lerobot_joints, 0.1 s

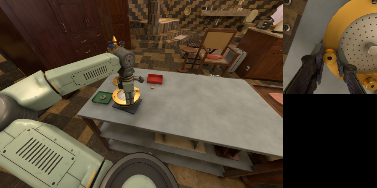R joints -71 110 76 120 66 92 26, 615 43 121, 0 0 -100, 98 21 0, 22. Torso joints 591. Base. Head -3 44. Camera 238 -5 525, 72 -4 -69, -5 -100 0
{"j1.pos": -71.0, "j2.pos": 109.8, "j3.pos": 75.6, "j4.pos": 119.9, "j5.pos": 65.8, "j6.pos": 91.8, "j7.pos": 26.2, "grip.pos": 19, "t1.pos": 591.1, "forward.pos": 0.0, "left.pos": 0.0, "turn_left.pos": 0.0, "pan.pos": -3.1, "tilt.pos": 43.9}

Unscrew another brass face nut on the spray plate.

{"j1.pos": -71.1, "j2.pos": 109.7, "j3.pos": 75.4, "j4.pos": 120.1, "j5.pos": 65.8, "j6.pos": 91.9, "j7.pos": -3.7, "grip.pos": 0, "t1.pos": 590.8, "forward.pos": 0.0, "left.pos": 0.0, "turn_left.pos": 0.0, "pan.pos": -3.2, "tilt.pos": 43.9}
